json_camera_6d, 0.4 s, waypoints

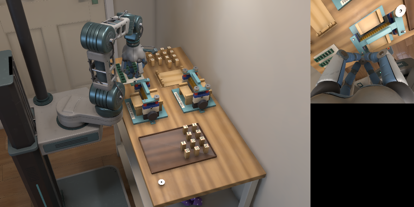R -97 -143 1587, 0 74 68, -84 36 -40, 20, tips 0 -18 156, 20 0 156, 0 21 156, -19 0 156. Base. Camera 1141, 0 -74 -68
{"arm": {"position": [-0.097, -0.143, 1.587], "rotation": [0.538, 0.571, -0.620, -0.843, 0.364, -0.395], "gripper": 0.020, "thumb": [0.000, -0.018, 0.156], "index": [0.020, 0.000, 0.156], "middle": [0.000, 0.021, 0.156], "ring": [-0.019, 0.000, 0.156]}, "base": [0.000, 0.000, 0.000]}

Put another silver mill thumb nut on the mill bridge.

{"arm": {"position": [-0.090, -0.142, 1.585], "rotation": [0.702, 0.481, -0.525, -0.712, 0.479, -0.513], "gripper": 0.006, "thumb": [0.000, -0.008, 0.152], "index": [0.004, 0.001, 0.148], "middle": [0.000, 0.003, 0.147], "ring": [-0.003, 0.001, 0.148]}, "base": [0.000, 0.000, 0.000]}
